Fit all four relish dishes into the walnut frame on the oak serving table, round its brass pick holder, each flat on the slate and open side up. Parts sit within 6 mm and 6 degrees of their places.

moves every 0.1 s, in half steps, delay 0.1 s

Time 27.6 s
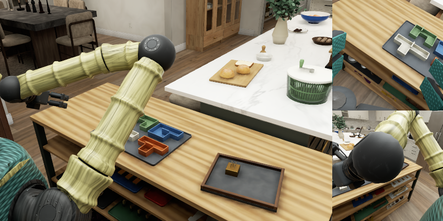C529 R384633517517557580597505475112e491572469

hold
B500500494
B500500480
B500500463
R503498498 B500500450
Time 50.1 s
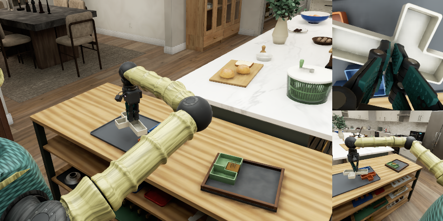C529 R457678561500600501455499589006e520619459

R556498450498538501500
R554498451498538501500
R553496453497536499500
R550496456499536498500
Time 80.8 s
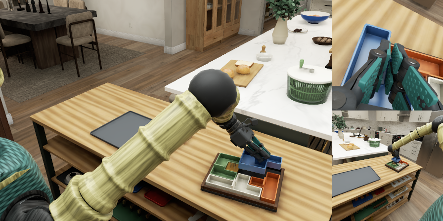C529 R590684491569565469459500409005e526579412

hold
R502504499
R503510498
R502514499501500502500
R500516500
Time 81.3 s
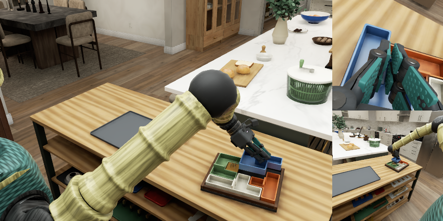C529 R591686491569565469459500409005e526580412

R498520501
R498524501
R498524501
R497524499
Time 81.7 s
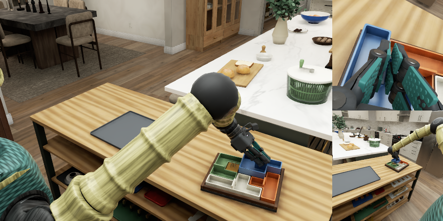C529 R591691491569565469459500409005e527582414

R497522499
R497520499
R498510501
hold
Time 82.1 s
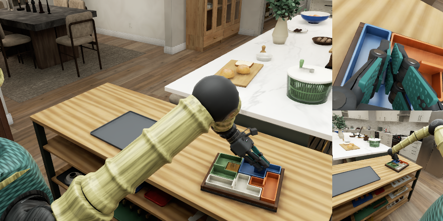C529 R591696491569565469459500409005e528585416

hold
R499498498
hold
hold
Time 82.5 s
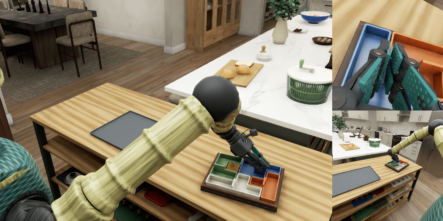C529 R591696491569565469459500409005e529585416

hold
R499500498
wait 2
R500500500500500500525
R501500497
hold
R498498501
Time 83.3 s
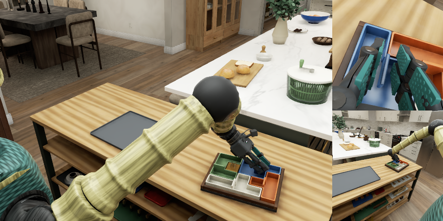C529 R591697490569565469459500409030e529585416

R497490502
R495476503
R489454502
R483432504
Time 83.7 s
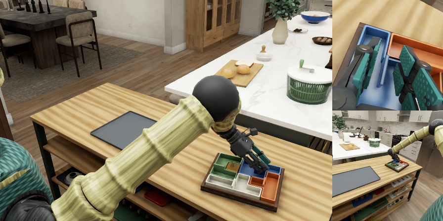C529 R591695491569565469459500409031e528584415

R477418501500500500522
R470410494
R463412483500502500540
R458416475500502500540
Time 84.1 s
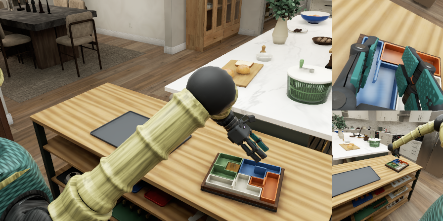C529 R586678490569565469459501409049e524575409

R457424471500500500540
R457432471
R465444475498502501508
R476462485
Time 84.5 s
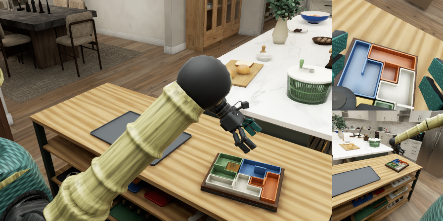C529 R577661484569566470459501409110e518565397

R487480492
hold
R499498498
hold
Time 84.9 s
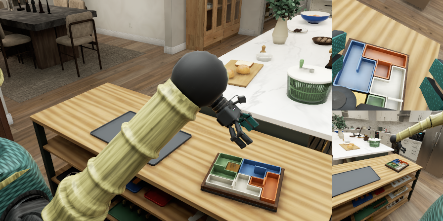C529 R573655482569566469459500409112e516562394

R498500501
R498500501
hold
R499500503
hold
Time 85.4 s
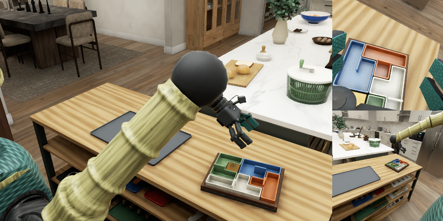C529 R573655482569566469458500409112e516562394

hold
hold
R497498499
hold
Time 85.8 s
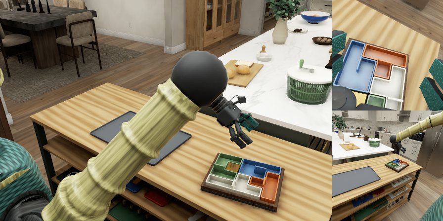C529 R573656482569566469458500409112e516563394

hold
hold
hold
hold
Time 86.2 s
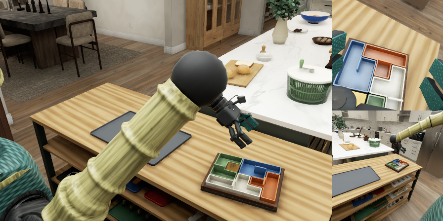C529 R573655482569566469458500409112e516562394

done
